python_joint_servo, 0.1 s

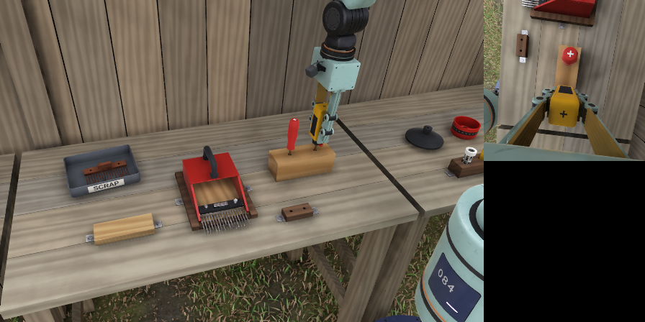R joints 69 28 132 8 19 -76, 245 -509 141, 5 0 -100, -1 -100 0, 41. Torso joints 149. Base. Camera 807 396 825, -26 -74 -61, -95 31 3
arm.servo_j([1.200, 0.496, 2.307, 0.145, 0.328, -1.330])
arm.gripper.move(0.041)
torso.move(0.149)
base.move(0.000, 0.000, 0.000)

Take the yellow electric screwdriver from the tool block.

arm.servo_j([1.204, 0.460, 2.300, 0.137, 0.366, -1.324])
arm.gripper.move(0.031)
